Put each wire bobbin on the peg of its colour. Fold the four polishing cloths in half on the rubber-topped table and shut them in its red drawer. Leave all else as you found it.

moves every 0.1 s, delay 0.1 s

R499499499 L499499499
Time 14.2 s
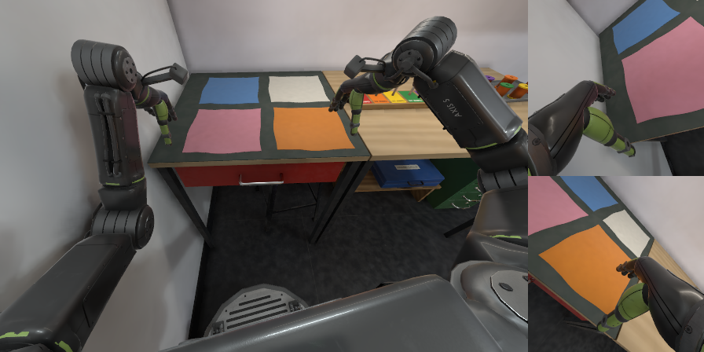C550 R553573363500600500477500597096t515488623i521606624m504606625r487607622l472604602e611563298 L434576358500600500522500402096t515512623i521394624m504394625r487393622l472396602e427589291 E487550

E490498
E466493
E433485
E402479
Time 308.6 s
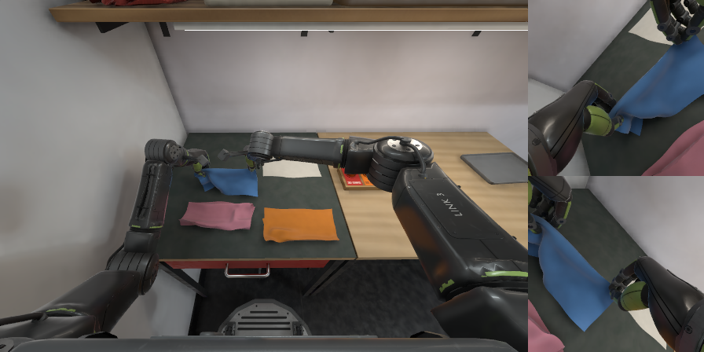C549 R487625369500600501476499597000t516547621i521556625m504555625r488552621l473553609e563562313 L442629369501600501475501403000t516458623i521443626m504444625r487449622l472447609e424614278 E500549

R501509518496500499500 L501508518496500501500
R501507515497500499500 L501507515497499501500
R500504510498500500500 L501504510498499501500
R501502505499500500500 L501501505499500501500
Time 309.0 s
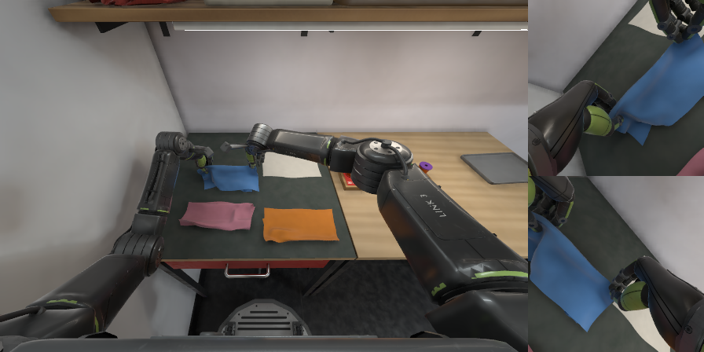C549 R487630377502600493476507597000t516547621i521556625m504555625r488552621l473553609e556564313 L442634377498600493475493403000t516458623i521443626m504444625r487449622l472447609e427609286 E500549

L501500501
hold
hold
hold
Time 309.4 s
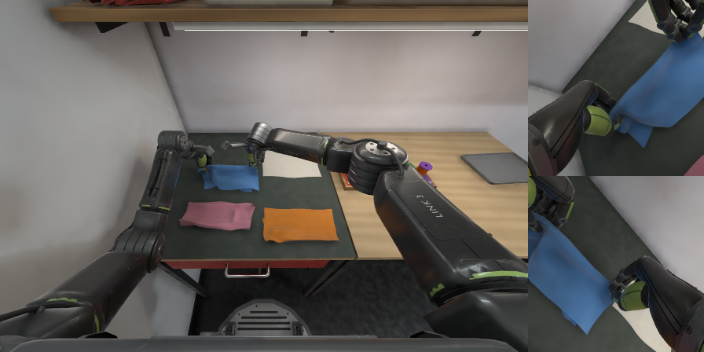C549 R487630378502600493476508597000t516547621i521556625m504555625r488552621l473553609e554565313 L442634378498600492475492404000t516458623i521443626m504444625r487449622l472447609e427608288 E500549

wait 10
R501499500 L501499500
R501500501 L501499501499500500500
R500502504499500500500 L500500504
R501504508 L500502506498500501500
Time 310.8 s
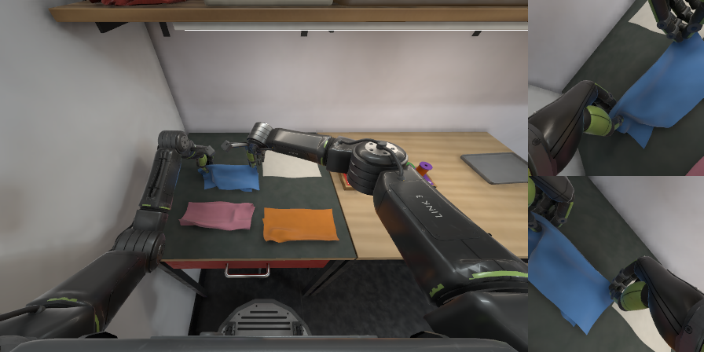C549 R487631379502600493476507597000t516547621i521556625m504555625r488552621l473553609e554565313 L442634379498600492475491404000t516458623i521443626m504444625r487449622l472447609e427607288 E500549

R501505510 L501504508497500501500
R501506510499500500500 L500503509497500501500
R501507510 L500503508498500501500e499487511
R501507510 L500503507498500501500e497487511
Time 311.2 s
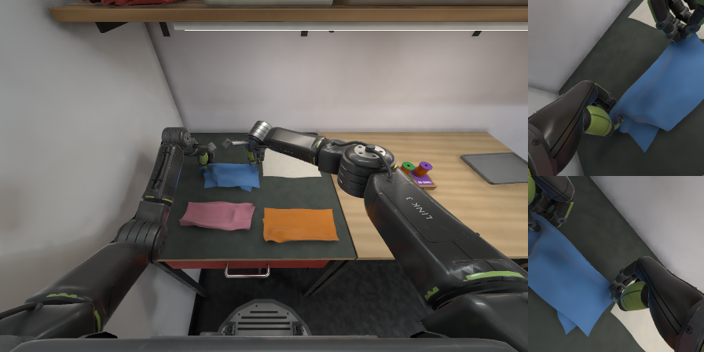C549 R487633383502600491476509597000t516547621i521556625m504555625r488552621l473553609e548567312 L442636382497599488475487404000t516458623i521443626m504444625r487449622l472447609e429603293 E500549

R501507509 L499504506497500501500
R501508508 L499505505497500501500
R501508508 L500503504498500500500
R502507506 L500502502498500500500
